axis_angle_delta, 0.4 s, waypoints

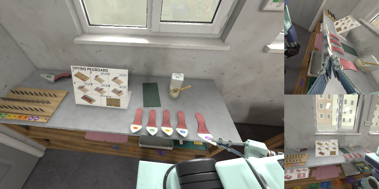R 252 -223 130, 38 84 -37, 64 5 76, 3. Base. Head 6 49. Camera -2 142 757, 66 7 -75, 10 -99 0

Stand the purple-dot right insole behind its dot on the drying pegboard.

position: 0.0 0.0 0.0; rotation: -0.95 -0.08 -0.30 0.1; gripper: 0.0
base: 0.0 1.6 0.0
head: -0.2 -0.1
